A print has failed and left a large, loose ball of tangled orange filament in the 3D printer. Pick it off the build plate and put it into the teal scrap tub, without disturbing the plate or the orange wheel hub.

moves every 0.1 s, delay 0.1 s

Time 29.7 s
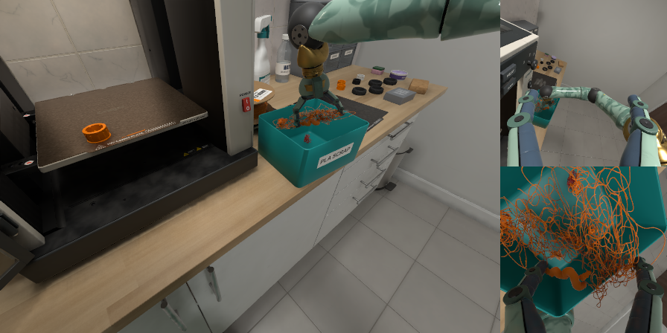C541 R537556353529596504596471500081t500460597i500552595e567497307 L480437298582520553557461427083t500550596i500451597e410440222

R500526499
R500522499
R500515498
R500507498t500514501i500482505
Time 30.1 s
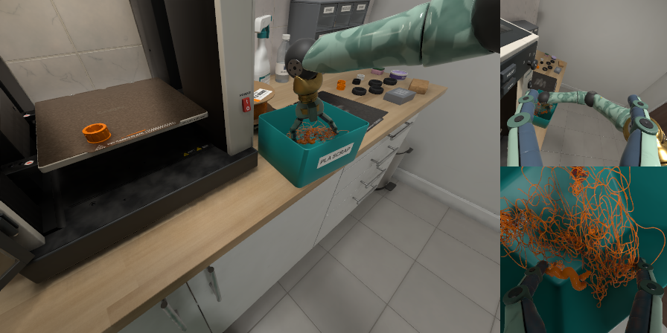C541 R537567353528596504596472500081t500460597i500552595e563502307 L480438298582520553557461427083t500550596i500451597e410440222

hold
hold
R499499499
hold
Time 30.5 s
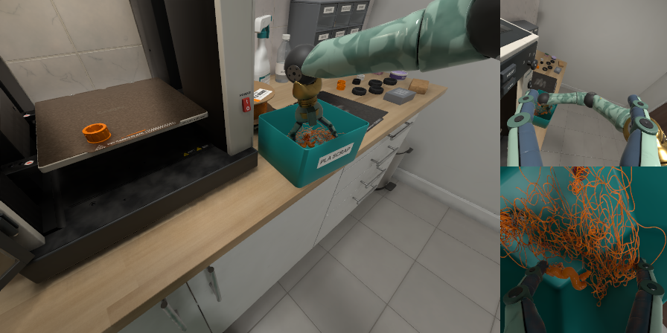C541 R537568353528596504596472500082t500460597i500552595e563503306 L480438298582520553557461427083t500550596i500451597e410440222

hold
hold
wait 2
R499499498
hold
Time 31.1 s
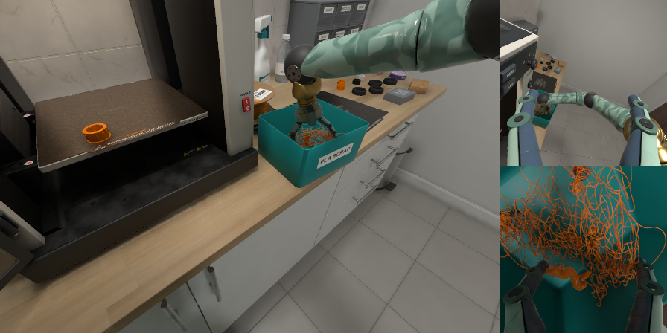C541 R536568353528596504596472500082t500460597i500552595e562503307 L480438298582520553557461427083t500550596i500451597e410440222

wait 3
Rt500508501i500490503
Rt500501500i500499500
Rt500498500i500502499
Rt500496500i500503498
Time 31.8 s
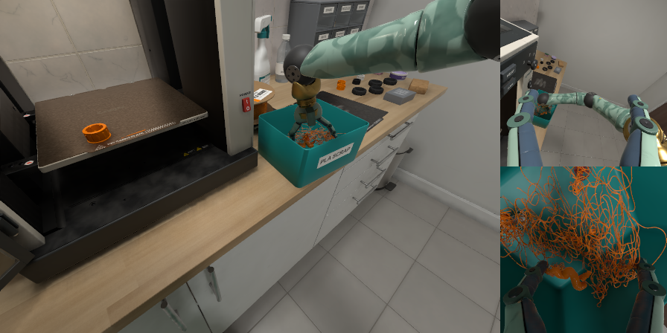C541 R536569353528596504596472500083t500459597i500553594e562503307 L480438298582520553557461427083t500550596i500451597e410440222

Rt500488498i500508495
Rt500484495
Rt500489495i500502498
Rt500495497i500498501
